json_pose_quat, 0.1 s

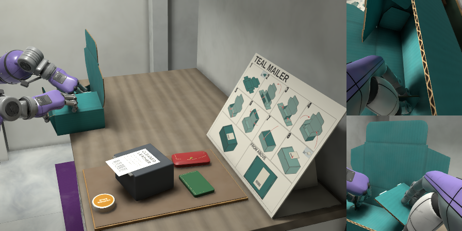R 459 -109 81, 29 61 -74, 88 13 45, 73, tips 16 -2 126, 21 82 125, 4 89 125, -13 84 122. L 536 84 27, 52 35 -78, -55 83 0, 0, tips 13 -39 124, 22 -51 126, 3 -51 124, -12 -52 120. Base. Camera 452 -1326 633, 27 86 -44, 95 -30 0
{"right": {"position": [0.459, -0.109, 0.081], "rotation": [0.071, -0.554, -0.750, -0.355], "gripper": 0.073, "thumb": [0.016, -0.002, 0.126], "index": [0.021, 0.082, 0.125], "middle": [0.004, 0.089, 0.125], "ring": [-0.013, 0.084, 0.122]}, "left": {"position": [0.536, 0.084, 0.027], "rotation": [0.319, -0.273, 0.903, 0.096], "gripper": 0.000, "thumb": [0.013, -0.039, 0.124], "index": [0.022, -0.051, 0.126], "middle": [0.003, -0.051, 0.124], "ring": [-0.012, -0.052, 0.120]}, "base": [0.000, 0.000, 0.000]}

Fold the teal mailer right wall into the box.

{"right": {"position": [0.463, -0.107, 0.078], "rotation": [0.060, -0.551, -0.759, -0.341], "gripper": 0.061, "thumb": [0.016, 0.007, 0.127], "index": [0.021, 0.077, 0.125], "middle": [0.004, 0.086, 0.126], "ring": [-0.013, 0.082, 0.122]}, "left": {"position": [0.535, 0.083, 0.022], "rotation": [0.310, -0.273, 0.906, 0.095], "thumb": [0.023, -0.075, 0.104], "index": [0.018, -0.026, 0.113], "middle": [0.005, -0.043, 0.120], "ring": [-0.012, -0.050, 0.119]}}
